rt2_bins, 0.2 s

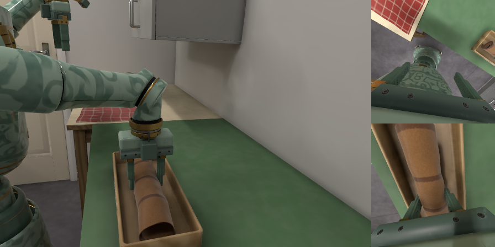R 354 -482 43, 0 0 -100, 96 -29 0, 53. L 282 -46 316, 0 0 -100, 0 -100 0, 110. Base. Camera 126 -930 357, 56 76 -32, 82 -58 6

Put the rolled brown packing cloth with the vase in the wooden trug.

0 128 128 124 128 128 128 160 128 128 128 128 128 128 0 128 128 128
